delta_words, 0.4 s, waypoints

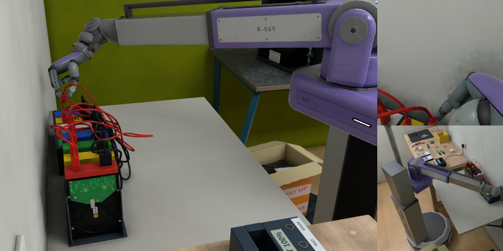R -353 467 1175, 10 83 -55, -94 -10 -33, 0, tips 14 36 122, 17 60 122, 7 33 71, -8 29 65, -17 31 57. Base. Camera 604, 1 43 90, 100 -2 0

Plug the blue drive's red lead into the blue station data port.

R left 2 down 21 near 4 tipaway 0 open 1t503509497i501492498m500500499r499500498l501500500 B500500500
